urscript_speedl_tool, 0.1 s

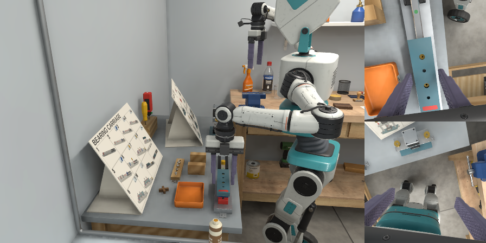R 364 236 1473, 0 100 0, 52 0 85, 128. L 140 563 911, 0 100 0, 99 0 -13, 56. Base. Camera 623, -1 34 94, 100 2 0

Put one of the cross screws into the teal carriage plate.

speedl(in_tool([0.000, 0.000, 0.000, 0.00, 0.00, 0.00]), a=5) # right
rq_move(0) # right
speedl(in_tool([0.000, -0.001, -0.089, 0.00, 0.00, 0.00]), a=5) # left
rq_move(144) # left
set_base([0.000, 0.000, 0.00])
